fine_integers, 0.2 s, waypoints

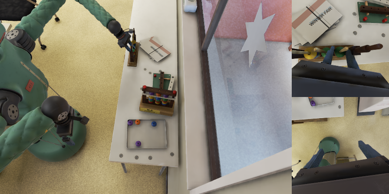R 470 -402 385, 0 0 -100, 0 -100 0, 110. L 761 305 98, 52 -23 -82, -40 -92 0, 37. Base. Camera 731 -736 1221, 7 49 -87, 99 -10 3
47021,-40198,38490,-31403,-14,37,11000,76123,30507,9793,28265,-5860,8854,3720,0,0,0

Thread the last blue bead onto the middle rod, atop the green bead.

47009,-40208,38495,-31397,-13,53,11000,75467,30762,10943,28251,-5860,8877,3720,9,-2,1
